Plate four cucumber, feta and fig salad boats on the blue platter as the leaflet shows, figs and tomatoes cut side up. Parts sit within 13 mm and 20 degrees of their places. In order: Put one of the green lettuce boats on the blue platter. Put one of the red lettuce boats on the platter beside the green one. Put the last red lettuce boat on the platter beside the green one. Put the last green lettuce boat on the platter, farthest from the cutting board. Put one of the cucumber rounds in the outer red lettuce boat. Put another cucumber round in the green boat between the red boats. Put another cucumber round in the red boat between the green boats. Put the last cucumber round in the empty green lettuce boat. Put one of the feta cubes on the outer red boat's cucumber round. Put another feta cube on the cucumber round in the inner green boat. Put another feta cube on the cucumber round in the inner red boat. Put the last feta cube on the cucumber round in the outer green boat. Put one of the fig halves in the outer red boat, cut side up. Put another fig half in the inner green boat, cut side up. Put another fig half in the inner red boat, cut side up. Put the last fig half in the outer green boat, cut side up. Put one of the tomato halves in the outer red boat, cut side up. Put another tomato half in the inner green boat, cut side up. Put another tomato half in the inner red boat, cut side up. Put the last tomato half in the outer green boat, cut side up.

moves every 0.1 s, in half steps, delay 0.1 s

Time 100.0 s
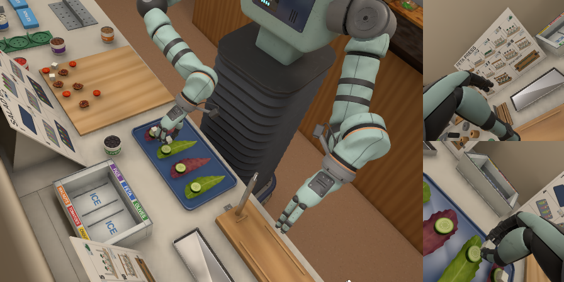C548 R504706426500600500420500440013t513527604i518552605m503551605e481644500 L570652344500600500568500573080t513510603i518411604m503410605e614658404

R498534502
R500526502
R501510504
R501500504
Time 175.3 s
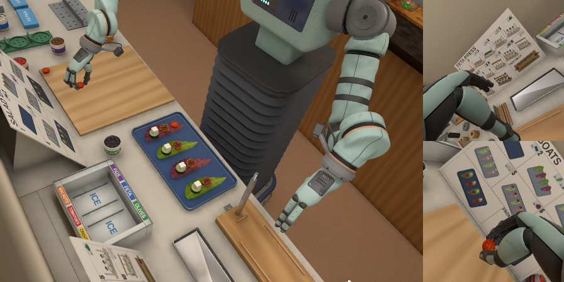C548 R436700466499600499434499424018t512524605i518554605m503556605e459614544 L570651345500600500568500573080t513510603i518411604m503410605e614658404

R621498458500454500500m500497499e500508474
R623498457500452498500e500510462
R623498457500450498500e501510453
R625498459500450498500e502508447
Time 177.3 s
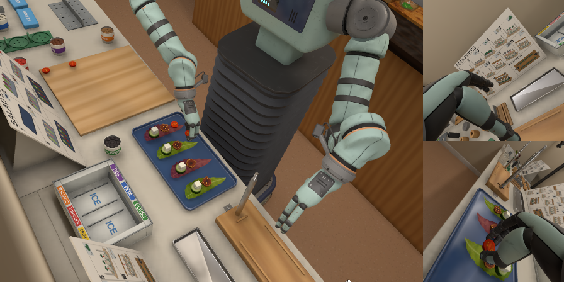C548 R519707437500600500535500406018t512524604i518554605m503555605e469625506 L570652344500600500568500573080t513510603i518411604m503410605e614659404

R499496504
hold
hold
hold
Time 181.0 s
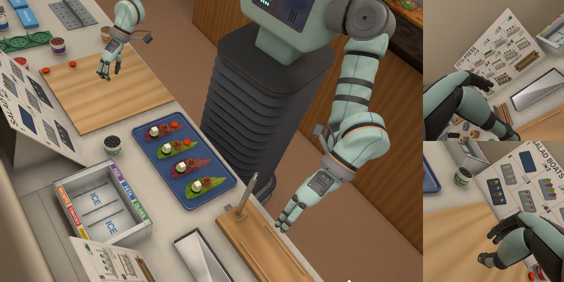C548 R448700486500600499437500422028t513519605i518559605m503560605e462610564 L570652345500600500568500573080t513510603i518411604m503410605e614659404

R403496569500538502500
R403498569500536502500e503486510
R408502564500532502500
R419506556500526500500
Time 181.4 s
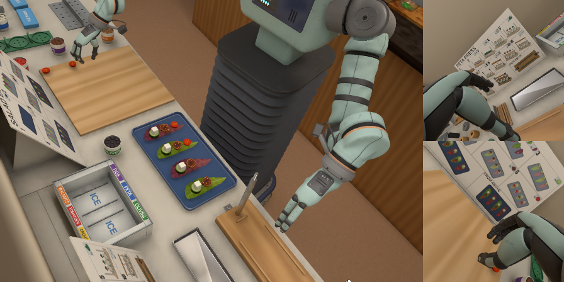C548 R425700501500600499417500444028t513519605i518559605m503560605e463607567 L570651345500600500568500573080t513510603i518411604m503410605e614658404

R445518540500518500500
R471526522500510502500
R489516510
R500502502502502502500
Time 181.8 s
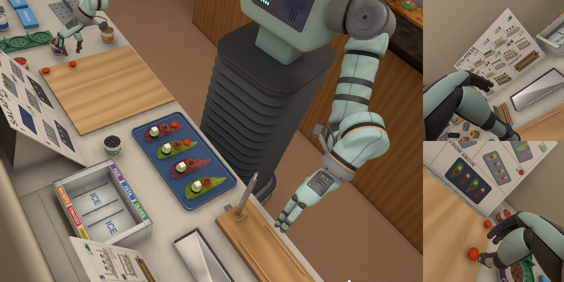C548 R414705509500600499411500454028t513519605i518559605m503560605e463610566 L570652345500600500568500573080t513510603i518411604m503410605e614659404

hold
hold
hold
hold
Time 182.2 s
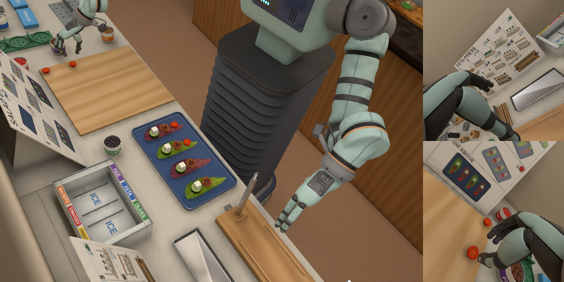C548 R414705509500600500411500455028t513519605i518559605m503560605e463611566 L570652345500600500568500573080t513510603i518411604m503410605e614658404

hold
R504496499
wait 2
R502508500t500498500i499502500m500502500
R502522500t500496500i499504500m500504500
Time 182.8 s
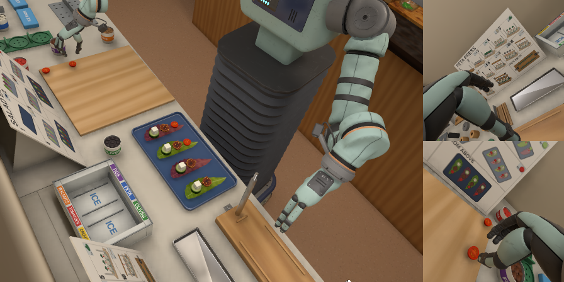C548 R415705509500600500411500455028t513519605i518559605m503560605e463611566 L570652345500600500568500573080t513510603i518411604m503410605e614658404

R502534502
R503540504
R502534502
R502524500
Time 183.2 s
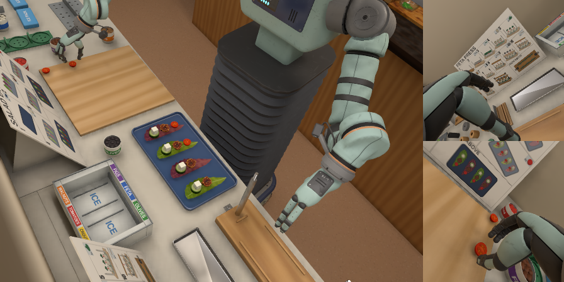C548 R415712509500600500411500455035t513516605i517563605m503563605e463616564 L570652345500600500568500573080t513510603i518411604m503410605e614658404

R502512502
hold
hold
hold
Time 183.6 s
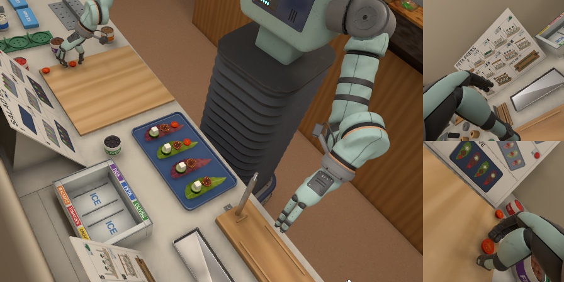C548 R415716509500600500411500455035t513515605i517563605m503563605e463620563 L570652345500600500568500573080t513510603i518411604m503410605e614658404

hold
Rt500505500i500497500m501497500
Rt500510500i500491500m501492500
Rt500512500i500488500m500488500
Rt500504499i500498499m500499500
Rt501507498i500496498m500499499
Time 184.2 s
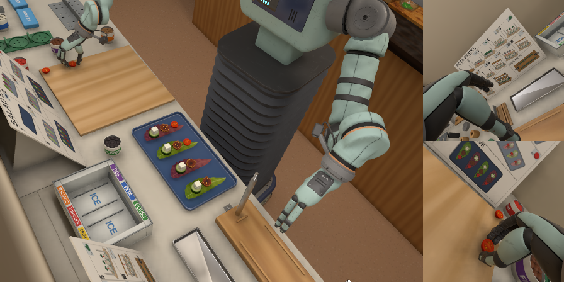C548 R415716509500600500411500455019t512523605i517555606m503555605e463620563 L570652345500600500568500573080t513510603i518411604m503410605e614658404

hold
R502494500
R502478500
R506458499500498500500
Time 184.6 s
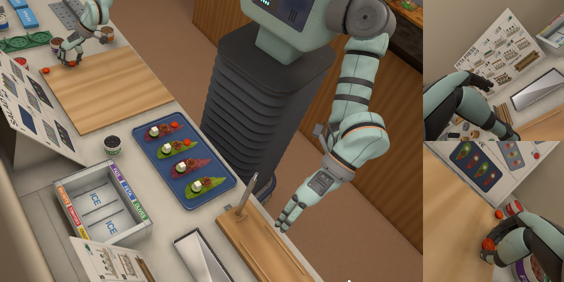C548 R415715509500600500411500455018t513525604i518556605m504556605e463618564 L570652345500600500568500573080t513510603i518411604m503410605e614659404

R521436489500492500500
R538424472500486500500e500442514
R568440452500478498500e499460504
R591466434500472498500e497486496
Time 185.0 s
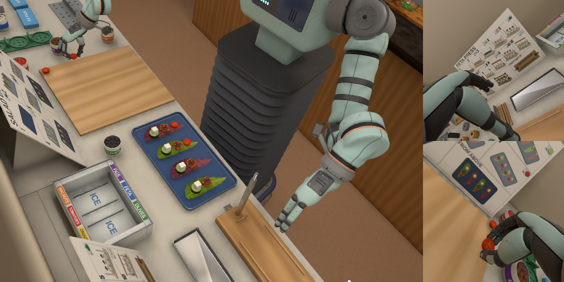C548 R421702504499600500415499448018t513525604i518556605m504556605e463608567 L570651345500600500568500573080t513510603i518411604m503410605e614658404

R600486426500470500500e493504483
R600494425500468500500
R600496425500464498500
R602498424500462498500
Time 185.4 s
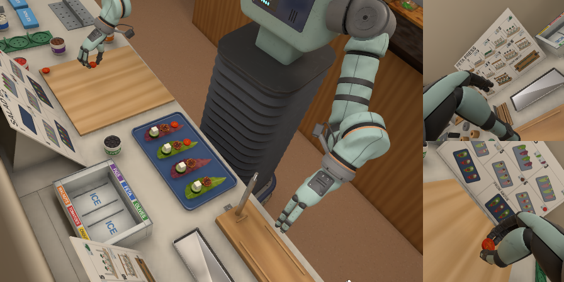C548 R442699488499600500430500429018t513525604i518556605m504556605e462611562 L570652345500600500568500573080t513510603i518411604m503410605e614658404

R602498424500462500500
R602498426500460500500e488520445
R600496426498460498500e490520435
R602496424500458498500e493524428
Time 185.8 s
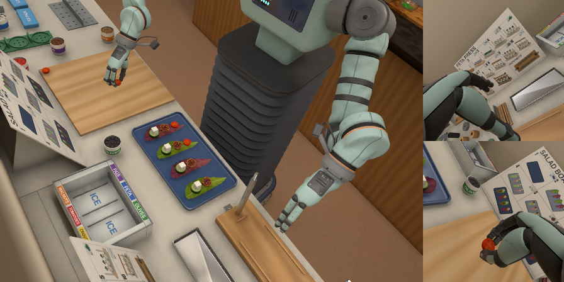C548 R465700471499600500454500411018t513525604i518556605m504556605e459616550 L570652345500600500568500573080t513510603i518411604m503410605e614659404

R600498426500458500500e496522422
R600498426500460500500e501520413
R600496426500462498500e507516408
R600496426500462498500e512512405
